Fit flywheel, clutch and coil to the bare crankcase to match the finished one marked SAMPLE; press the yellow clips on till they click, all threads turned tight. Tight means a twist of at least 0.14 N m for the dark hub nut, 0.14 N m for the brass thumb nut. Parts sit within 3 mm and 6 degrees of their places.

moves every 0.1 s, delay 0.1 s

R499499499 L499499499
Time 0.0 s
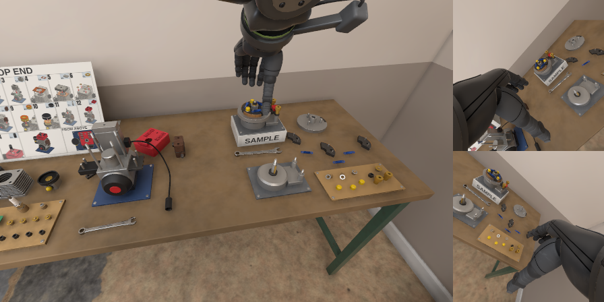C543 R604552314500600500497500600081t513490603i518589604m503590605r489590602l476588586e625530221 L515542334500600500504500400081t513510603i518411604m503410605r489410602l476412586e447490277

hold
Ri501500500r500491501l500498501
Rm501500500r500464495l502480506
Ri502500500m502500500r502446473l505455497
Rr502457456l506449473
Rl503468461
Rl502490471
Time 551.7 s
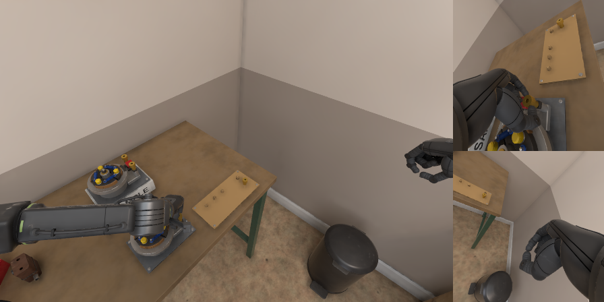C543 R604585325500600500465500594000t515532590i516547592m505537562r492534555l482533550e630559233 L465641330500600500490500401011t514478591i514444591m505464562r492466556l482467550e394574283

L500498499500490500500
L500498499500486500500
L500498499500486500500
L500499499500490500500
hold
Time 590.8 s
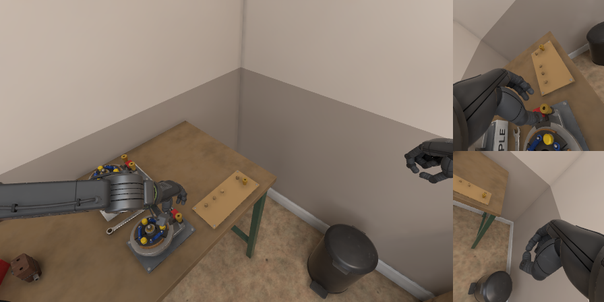C543 R604586325500600500465500594000t515532590i516547592m505537562r492534555l482533550e630559233 L465627330499600500454500411034t512486606i519434607m505445602r492466555l482467550e388559280

Lt500518497i495485497m501510472
hold
Lm500501495
Lm500500496
L501499500t501493501i500502501
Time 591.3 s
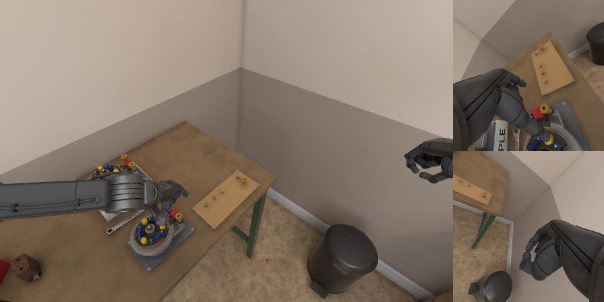C543 R604586325500600500465500594000t515532590i516547592m505537562r492534555l482533550e630559233 L465627330499600500454500411060t512510603i513411604m505464565r492466555l482467550e388559280

L506497504500499500500t501489499i500508501
L513496510500498500500t500486493i500511496e513498515
L522500518500497500500t500487487i500511492e522499524
L530506525501496500500t500490489i500511487
L538512532501494500500t500489493i500510491
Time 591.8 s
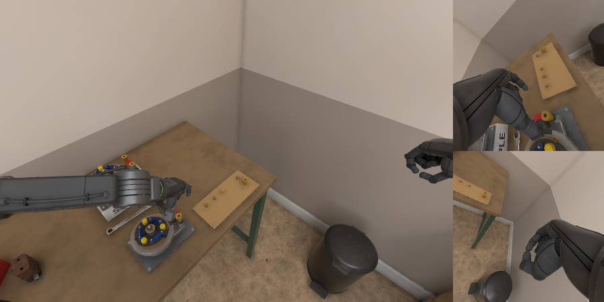C543 R604586325500600500465500594000t515532590i516547592m505537562r492534555l482533550e630559233 L470627334499600499456499410036t513493595i513425599m505464562r492466555l482467550e395559287

L544515537501493500500t501490497i501510494
L549518540500493499500t500496499i500502498
L552518542501493499500t500492498i501509497m500500498r500500499l500500499e561517532
L553519543501492499500t500499500i500504500m500500501r500501500l500499500e566517528
L552519543501492500500m500500501l500500501e569516523
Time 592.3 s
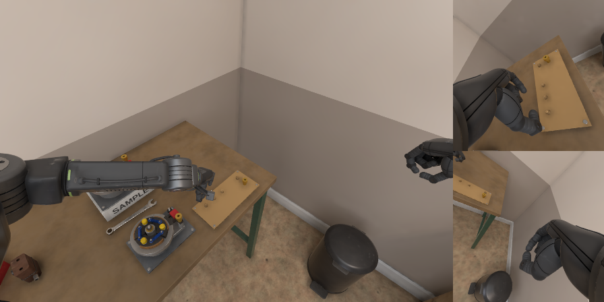C543 R604586325500600500465500594000t515532590i516547592m505537562r492534555l482533550e629559233 L487633349499600499464499407021t513483590i513436591m505464562r492466555l482467550e412565299

L551518542501493500500i500500501m500500501r500500501l500500501
L548517539502493500500t500494498i501508497m500500498r500499499l500500499
L543515535502494500500t500499500i500500501m500499500r500499500l501500500
L537514530502494499500t500501500m500500501
L529512524502495499500i499496502m500500501r500500501
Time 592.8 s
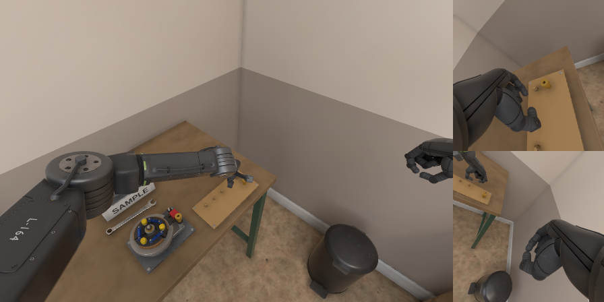C543 R604586325500600500465500594000t515532590i516547592m505537562r492534555l482533550e629559233 L509641368499600499474498403014t514479590i514442591m505463562r492466555l482467550e445573306

L521512517i500498500e544517493
L512508510e529513494
L505504504501499500500e515509495
hold
hold
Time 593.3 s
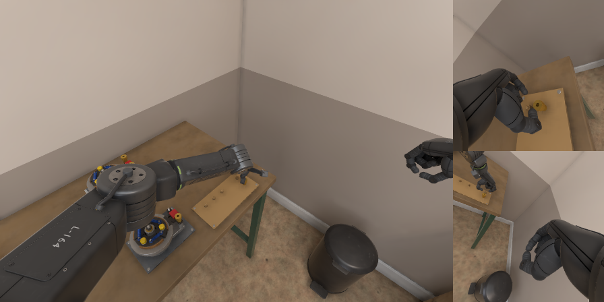C543 R604586325500600500465500594000t515532590i516547592m505537562r492534555l482533550e629559233 L516645374500600499478499403018t514482590i514439592m505463562r492466556l483467550e456577304

hold
L499504499
L499510500
L499516500e511514492
L498518500
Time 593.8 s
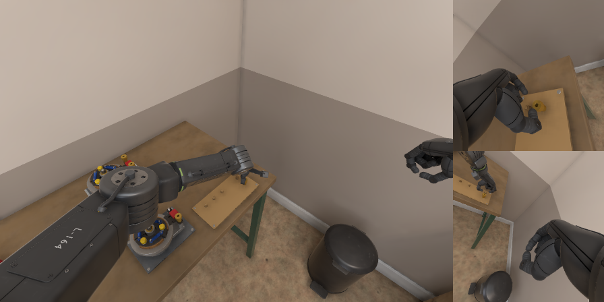C543 R604586325500600500465500594000t515532590i516547592m505537562r492534555l482533550e629559233 L517647374500600500478500402018t514482590i514439592m505463562r492466556l483467550e458579303

L498516499
L498513499
hold
L499503499
hold
